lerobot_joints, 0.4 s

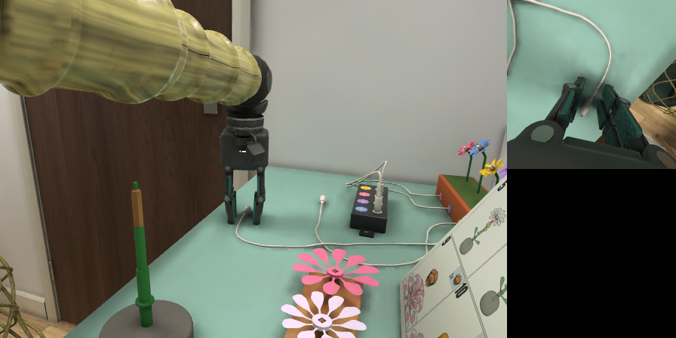R joints 88 21 82 100 86 82 166, 692 84 18, 0 0 -100, -100 -5 0, 32. Torso joints 596. Camera 756 -526 284, -8 95 -29, 100 9 2
{"j1.pos": 87.7, "j2.pos": 21.2, "j3.pos": 82.3, "j4.pos": 100.2, "j5.pos": 86.1, "j6.pos": 81.9, "j7.pos": 166.4, "grip.pos": 29, "t1.pos": 595.6}

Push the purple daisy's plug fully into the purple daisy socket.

{"j1.pos": 87.6, "j2.pos": 21.2, "j3.pos": 82.2, "j4.pos": 100.1, "j5.pos": 86.0, "j6.pos": 81.8, "j7.pos": 166.4, "grip.pos": 0, "t1.pos": 595.3}
